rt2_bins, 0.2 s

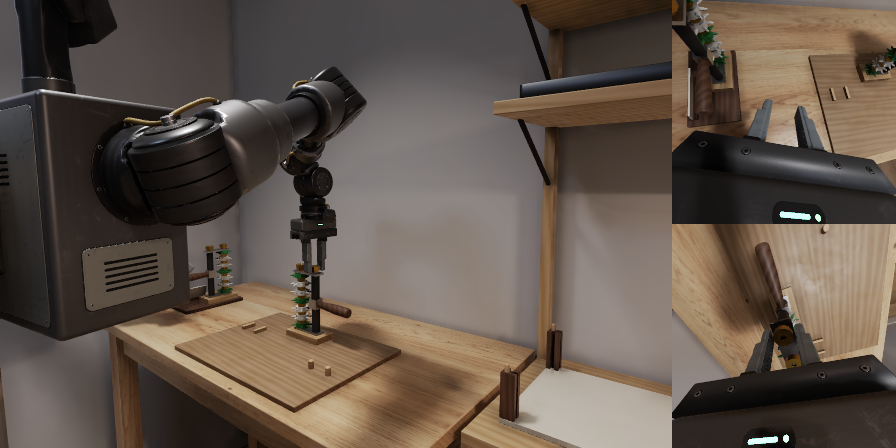R 596 -60 199, 0 0 -100, -96 27 0, 31. L 540 347 170, 61 -35 -71, -50 -87 0, 33. Base. Camera -258 -667 418, 84 53 -11, 53 -85 -2

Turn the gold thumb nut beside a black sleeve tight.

0 129 128 129 128 128 219 183 128 128 128 128 128 128 179 128 128 128
